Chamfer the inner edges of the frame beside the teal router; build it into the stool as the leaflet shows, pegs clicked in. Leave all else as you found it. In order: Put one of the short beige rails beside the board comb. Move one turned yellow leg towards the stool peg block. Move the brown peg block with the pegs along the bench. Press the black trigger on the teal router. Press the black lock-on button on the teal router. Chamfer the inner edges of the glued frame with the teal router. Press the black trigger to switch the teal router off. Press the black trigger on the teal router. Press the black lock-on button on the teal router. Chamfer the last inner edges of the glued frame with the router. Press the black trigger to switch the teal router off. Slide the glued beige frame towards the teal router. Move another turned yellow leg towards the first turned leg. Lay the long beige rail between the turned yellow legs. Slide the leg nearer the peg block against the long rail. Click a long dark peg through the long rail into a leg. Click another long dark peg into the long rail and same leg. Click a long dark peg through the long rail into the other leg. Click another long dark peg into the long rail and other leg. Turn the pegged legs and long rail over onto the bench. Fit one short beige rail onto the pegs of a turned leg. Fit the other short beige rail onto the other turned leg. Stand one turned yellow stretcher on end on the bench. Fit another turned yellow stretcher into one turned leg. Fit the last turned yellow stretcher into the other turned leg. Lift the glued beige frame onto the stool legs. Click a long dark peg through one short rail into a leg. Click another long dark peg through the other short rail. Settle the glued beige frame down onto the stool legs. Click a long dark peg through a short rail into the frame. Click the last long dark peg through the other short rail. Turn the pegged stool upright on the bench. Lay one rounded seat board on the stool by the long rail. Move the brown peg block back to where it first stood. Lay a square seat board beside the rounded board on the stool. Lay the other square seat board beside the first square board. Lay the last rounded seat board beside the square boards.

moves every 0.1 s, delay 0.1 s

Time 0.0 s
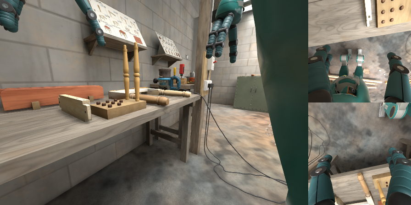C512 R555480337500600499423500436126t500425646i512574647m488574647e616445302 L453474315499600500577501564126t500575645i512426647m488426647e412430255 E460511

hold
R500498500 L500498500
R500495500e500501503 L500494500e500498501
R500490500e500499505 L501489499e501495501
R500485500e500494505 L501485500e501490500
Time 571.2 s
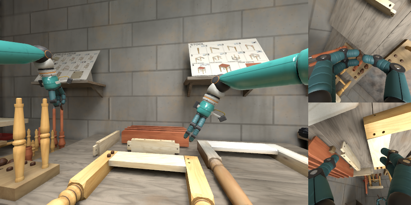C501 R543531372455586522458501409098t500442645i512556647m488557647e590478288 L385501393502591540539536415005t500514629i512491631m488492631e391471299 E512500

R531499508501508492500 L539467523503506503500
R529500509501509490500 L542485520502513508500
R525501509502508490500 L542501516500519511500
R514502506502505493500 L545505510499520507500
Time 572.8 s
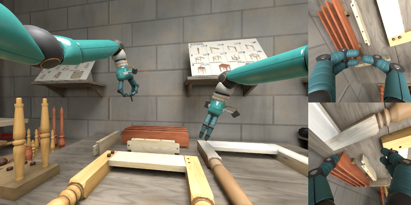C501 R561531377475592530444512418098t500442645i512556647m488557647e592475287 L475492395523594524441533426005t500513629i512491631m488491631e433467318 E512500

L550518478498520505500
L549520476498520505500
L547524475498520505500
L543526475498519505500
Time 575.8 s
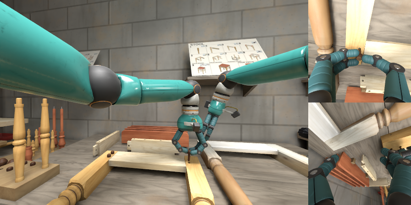C501 R561531377475592530444512418098t500442645i512556647m488557647e592475287 L534547353499600503400499508005t500513629i512491631m488491631e471491312 E512500

L500502500
L500503500
L500504500
L500504500
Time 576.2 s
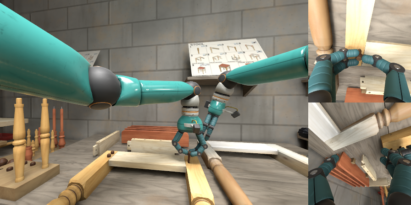C501 R561531377475592530444512418098t500442645i512556647m488557647e592475287 L534548353499600503400499508005t500513628i512491631m488491631e471491312 E512500

L499504500
L498505500i500503498
L498505500m500503499
L499504500t500498500i500503499m500504498
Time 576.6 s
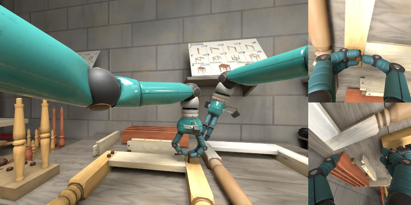C501 R561531377475592530444512418098t500442645i512556647m488557647e592475287 L534550353499600503400499508004t500512628i512492630m488491631e471492312 E512500

hold
hold
L499502500t500497499
hold
hold
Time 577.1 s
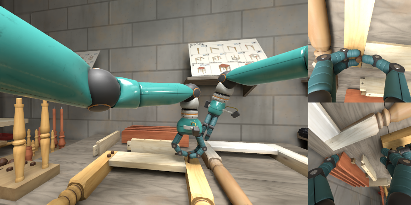C501 R561531377475592530444512418098t500442645i512556647m488557647e592475287 L534550353500600503400499508003t500513628i512492630m488492630e471492312 E512500

L500499500
L500497500
L500493500
L501490500
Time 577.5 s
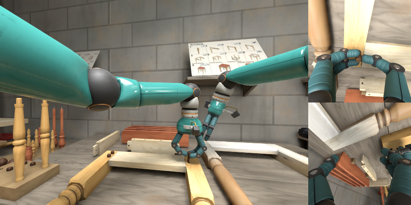C501 R561531377475592530444511418098t500442645i512556647m488557647e592475287 L534550353499600503400499508003t500513628i512492630m488492631e471492312 E512500

L501490500
L501490500
L501492500
L501494500
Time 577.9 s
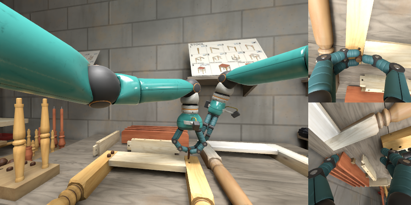C501 R561531377475592530444512418098t500442645i512556647m488557647e592475287 L534545353499600503400499508003t500513628i512492630m488492631e471490313 E512500

hold
hold
hold
L500506500499500498500
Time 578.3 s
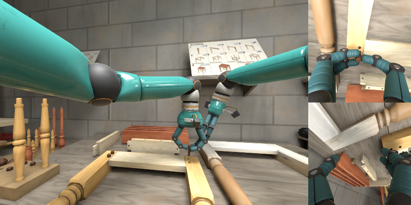C501 R561531377475592530444512418098t500442645i512556647m488557647e592475287 L534544353499600503400499508003t500513628i512492630m488492631e471489313 E512500

L500512499498500497500
L499511500499500498500
L500507500
hold
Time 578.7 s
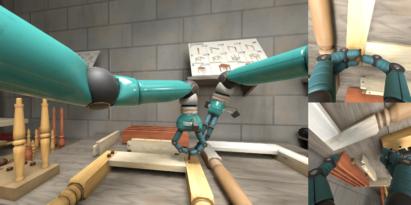C501 R561531377475592530444512418098t500442645i512556647m488557647e592475287 L534547353502600501400502508003t500513628i512492630m488492631e470492312 E512500

hold
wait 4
L500501499
hold
hold
